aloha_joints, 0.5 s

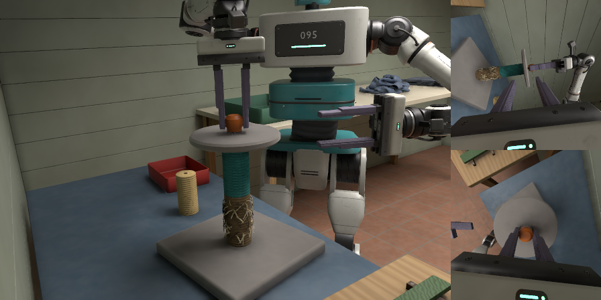R joints 104 9 -98 49 -76 95 -159, 593 -94 308, 0 0 -100, 31 -95 0, 36. L joints 23 51 -37 106 139 -30 5, 508 80 278, 43 -90 -1, 0 0 100, 54. Torso joints 359. Base. Camera 1274 136 461, -90 -33 -28, -33 94 -5
[0.400, 0.888, -0.652, 1.844, 2.429, -0.516, 0.086, 0.42, 1.818, 0.154, -1.712, 0.849, -1.319, 1.655, -2.772, 0.28, 0.359, 0.000, 0.000, 0.000]

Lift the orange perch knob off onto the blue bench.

[0.400, 0.888, -0.652, 1.844, 2.429, -0.516, 0.086, 0.42, 1.819, 0.156, -1.714, 0.852, -1.318, 1.653, -2.732, 0.39, 0.359, 0.000, 0.000, 0.000]
